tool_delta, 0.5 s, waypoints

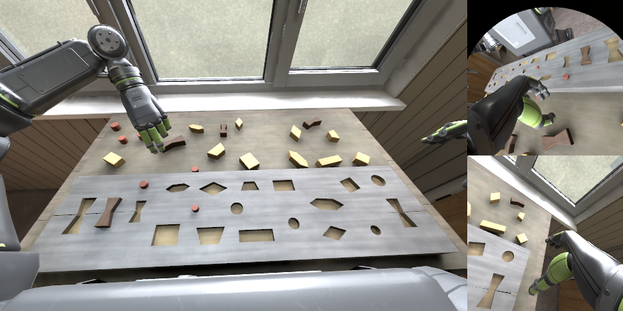R 458 264 202, 0 100 1, 12 -1 99, 96, tips 15 -12 123, 21 106 124, 4 106 125, -13 107 122, -28 104 102. L -218 312 297, 0 100 -1, -58 0 82, 37, tips 15 -20 125, 24 -73 125, 6 -72 125, -10 -40 66, -22 -39 60. Base. Head -2 51. Camera 425, 0 78 63, 100 0 0

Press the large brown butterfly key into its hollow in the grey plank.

R500501500 L452561534499499514499t500500500i500500500m500500500r500500499l500500500
